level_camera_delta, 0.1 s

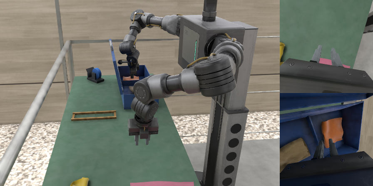R -56 704 1852, -6 84 53, -13 -54 83, 18. L 8 643 945, -4 94 34, 99 0 11, 30. Base. Camera 786, 0 41 91, 100 0 0

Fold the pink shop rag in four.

R502480490493497498508 L500500500500500500500 B500500500
